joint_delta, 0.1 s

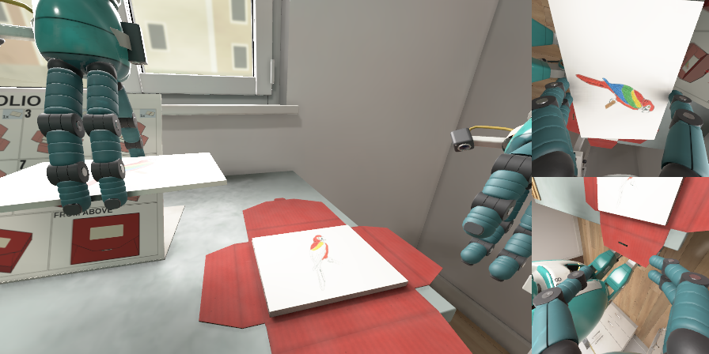R joints 41 80 -21 119 -61 78 -76, 341 -210 850, -30 62 -73, 31 -66 -68, 80, tips 0 -49 146, 12 48 147, -12 48 147. L joints 110 72 -74 128 -80 86 104, 391 157 910, -1 0 -100, 92 38 -1, 126, tips 0 78 144, 12 -76 145, -12 -76 146. Torso joints 402. Base. Head 0 20. Camera 192 0 970, 94 0 -34, 0 -100 0

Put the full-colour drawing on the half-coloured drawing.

R501500500501500500501501t500500500i500500500m500500500 L500501500501500499500495t500491504i500506502m500508503 B503467458
